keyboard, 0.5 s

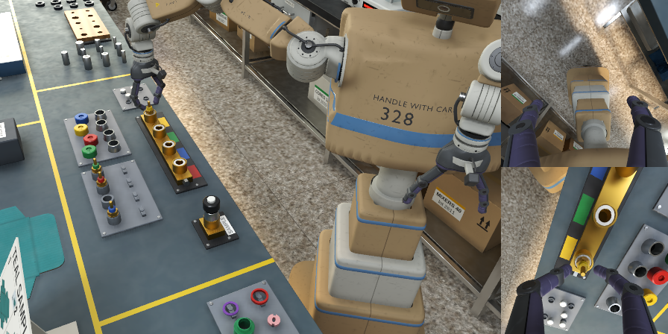R -283 747 1225, -1 100 0, -68 -1 -74, 33, tips 0 -27 146, 0 22 146. L 420 635 693, 0 100 0, -99 0 15, 126, tips 0 75 146, 0 -74 147. Base. Camera 828, 2 63 78, 100 -4 0

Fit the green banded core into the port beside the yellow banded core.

R> a23 r47 s60 q33 z2 thumb 0 3 0
